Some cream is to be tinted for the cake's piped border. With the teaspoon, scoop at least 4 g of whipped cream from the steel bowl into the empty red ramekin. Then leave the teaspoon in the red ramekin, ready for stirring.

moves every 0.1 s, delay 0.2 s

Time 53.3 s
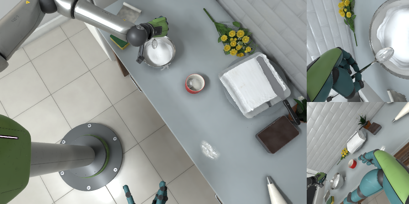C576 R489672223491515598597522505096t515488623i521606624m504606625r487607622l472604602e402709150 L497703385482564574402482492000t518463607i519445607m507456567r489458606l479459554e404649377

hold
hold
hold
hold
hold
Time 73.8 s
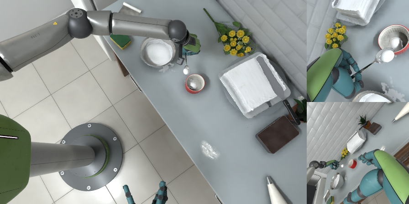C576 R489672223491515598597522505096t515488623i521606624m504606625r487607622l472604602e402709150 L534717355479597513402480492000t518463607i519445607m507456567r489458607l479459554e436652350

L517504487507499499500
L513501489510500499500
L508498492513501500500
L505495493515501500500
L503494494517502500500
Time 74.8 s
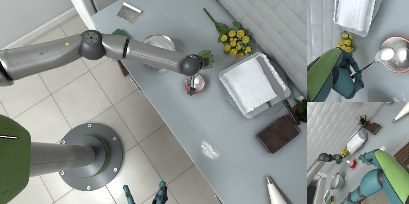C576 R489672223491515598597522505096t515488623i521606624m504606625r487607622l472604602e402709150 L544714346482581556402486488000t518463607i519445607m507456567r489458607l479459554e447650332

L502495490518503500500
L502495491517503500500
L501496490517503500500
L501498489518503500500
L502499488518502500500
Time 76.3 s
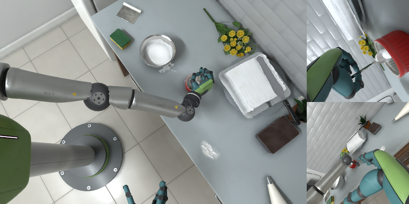C576 R489672223491515598597522505096t515488623i521606624m504606625r487607622l472604602e402709150 L545714335489524596401493490000t518463607i519445607m507456567r489458607l479459554e449665294

Le501498505
hold
L500500501
L501499501
L502498502499500500500
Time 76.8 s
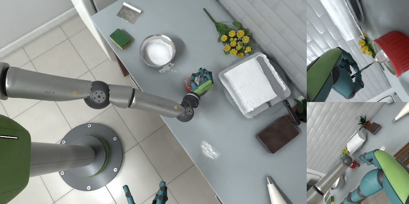C576 R489672223491515598597522505096t515488623i521606624m504606625r487607622l472604602e402709150 L545715335489523597401493490000t518463607i519445607m507456567r489458607l479459554e449665296

L501497504498500500500
L500496506498500500500
L500494508496500500500
L499493507493500500500
L499491509490499499500
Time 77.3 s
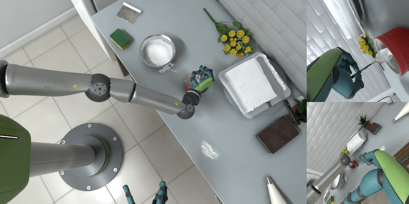C576 R489672223491515598597522505096t515488623i521606624m504606625r487607622l472604602e402709150 L546713338489527596401493491000t518463607i519445607m507456567r489458607l479459554e451661304

L499491508489499499500
L499493505491500500500
L500495504494500500500
L500498503497500500500
hold
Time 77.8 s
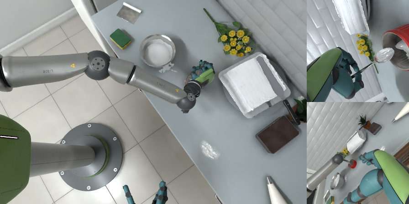C576 R489672223491515598597522505096t515488623i521606624m504606625r487607622l472604602e402709150 L545709341489542590401492491000t518463607i519445607m507456567r489458607l479459554e451654318

hold
hold
hold
hold
hold
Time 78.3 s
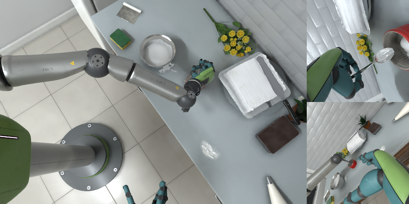C576 R489672223491515598597522505096t515488623i521606624m504606625r487607622l472604602e402709150 L545709341489543590401492491000t518463607i519445607m507456567r489458607l479459554e451654319

hold
hold
hold
hold
L500502501496500500500
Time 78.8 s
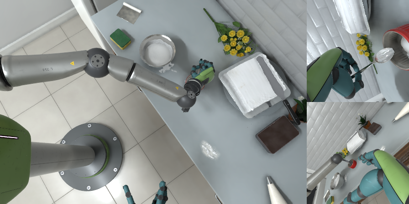C576 R489672223491515598597522505096t515488623i521606624m504606625r487607622l472604602e402709150 L545709341489543590401492491000t518463607i519445607m507456567r489458607l479459554e451654319

L500504504492500500500
L500505507488500499500
L501508508484499499500
L501509509483499499500
L500511509483500499500
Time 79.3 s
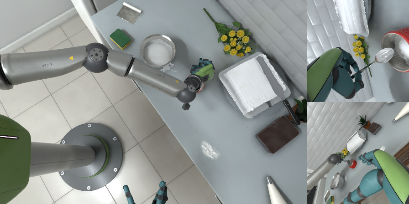C576 R489672223491515598597522505096t515488623i521606624m504606625r487607622l472604602e402709150 L545712343489558581401492492000t518463607i519445607m507456567r489458607l479459554e449653325

L500511508483500499500
L500512506483499500500
L501513503486499500500
L501515502490499501500
L500516500493499501500
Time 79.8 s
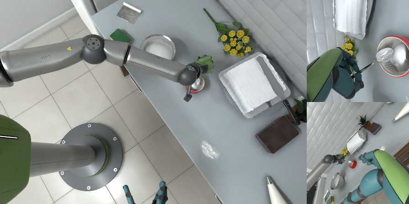C576 R489672223491515598597522505096t515488623i521606624m504606625r487607622l472604602e402709150 L546720346489579560401490494000t518463607i519445607m507456567r489458607l479459554e447654331

L500514499494499501500
L500512500
L500511499498500500500
L500508499
L501504500499500500500
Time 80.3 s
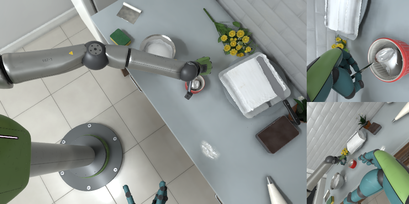C576 R489672223491515598597522505096t515488623i521606624m504606625r487607622l472604602e402709150 L545727346486584552401488494000t518463607i519445607m507456567r489458607l479459554e447657327

L500502500
hold
hold
hold
hold
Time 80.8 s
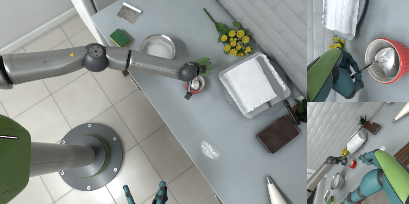C576 R489672223491515598597522505096t515488623i521606624m504606625r487607622l472604602e402709150 L545729346486585551401488494000t518463607i519445607m507456567r489458607l479459554e447659326

Lt500498499i500503498r500502499
Lt500499500i500501500r500501500
Lt500501500i500499500r500499500
Lt500502500i500498500r500499501
Lt500502500i500497500
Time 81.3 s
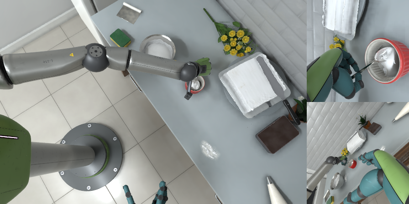C576 R489672223491515598597522505096t515488623i521606624m504606625r487607622l472604602e402709150 L545729346486585551401488494000t518463607i519445607m507456567r489459606l479459554e447659326

Lt500503500i499496500m500500501r500502495l500500501
Lt500508500i499491500m500500502r500507481l500501503
Lt499512500i498487500r500506473l500501504
Lt499511500i498488500m500500502r501502471l500501504
Lt499508500m500501505r501497479l500501503
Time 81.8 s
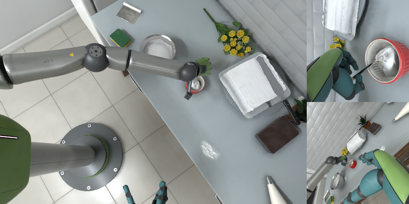C576 R489672223491515598597522505096t515488623i521606624m504606625r487607622l472604602e402709150 L545729346486585551401488494010t517471607i518436607m507456569r489464589l479460556e447659326

Lt500503499r501498490
Li500499500r500499496
hold
L501498500m500500501r500498497
L501494499r500499499
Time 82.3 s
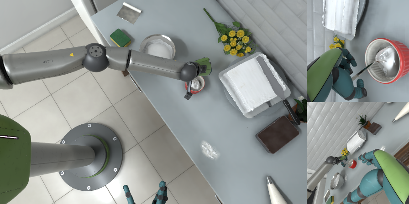C576 R489672223491515598597522505096t515488623i521606624m504606625r487607622l472604602e402709150 L545729346486585551401488494021t517478606i517428607m507457573r490462569l479461559e447659326

L500490498r500499499
L500486498r500499499
L500482499
L499478498e499486514
L496476498499500498500e495484522
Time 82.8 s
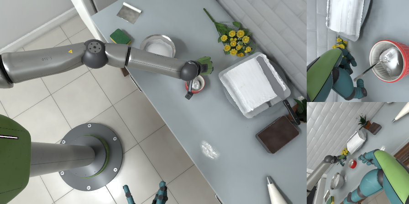C576 R489672223491515598597522505096t515488623i521606624m504606625r487607622l472604602e402709150 L546724345486585551401488494021t517478606i517428607m507457574r490460567l479461559e447657328

L493473498498502496500
L486475497496504494500
L479478496495505491500
L474481496494506489500
L472482496493507487500
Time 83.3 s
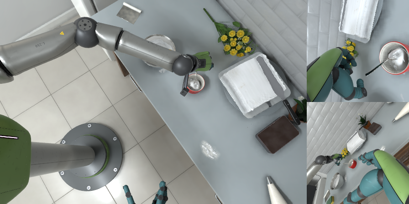C576 R489672223491515598597522505096t515488623i521606624m504606625r487607622l472604602e402709150 L540709343498588548400498499021t517478606i517428607m507457574r490460566l479461559e438648349

L471483496492507486500
L470483495492507486500
L469482495492507486500
L470482496492507487500e459497528
L473484496493507488500e463496522
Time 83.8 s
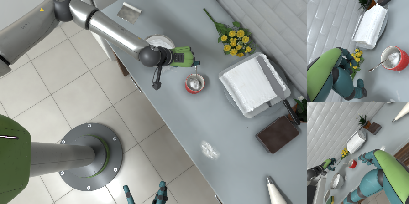C576 R489672223491515598597522505096t515488623i521606624m504606625r487607622l472604602e402709150 L527700340525590535403522510021t517478606i517428607m507457574r490460566l479461559e421648367

L476487496494506489500
L482490497495505491500
L487494498497503494500
L494496499498502497500
hold
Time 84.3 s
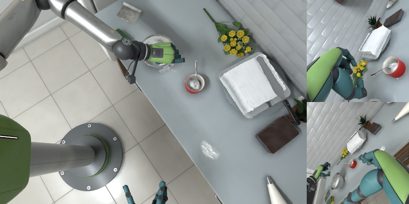C576 R489672223491515598597522505096t515488623i521606624m504606625r487607622l472604602e402709150 L514692337547586522412544517021t517478606i517428607m507457574r490460566l479461559e400647379

hold
L500501500
hold
hold
hold
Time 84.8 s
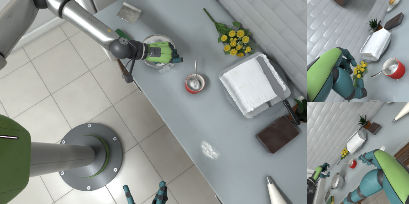C576 R489672223491515598597522505096t515488623i521606624m504606625r487607622l472604602e402709150 L514691337547586520412545517021t517478606i517428607m507457574r490460566l479461559e399647379

hold
hold
hold
hold
hold
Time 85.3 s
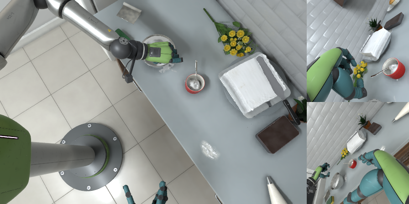C576 R489672223491515598597522505096t515488623i521606624m504606625r487607622l472604602e402709150 L514691337547586520412545517021t517478606i517428607m507457574r490460566l479461559e399647379

hold
hold
hold
hold
hold
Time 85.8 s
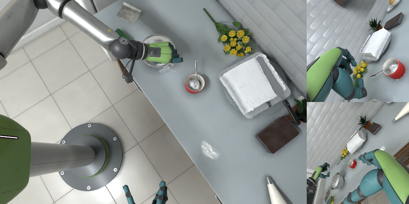C576 R489672223491515598597522505096t515488623i521606624m504606625r487607622l472604602e402709150 L514691337547586520412545517021t517478606i517428607m507457574r490460566l479461559e399647379

done
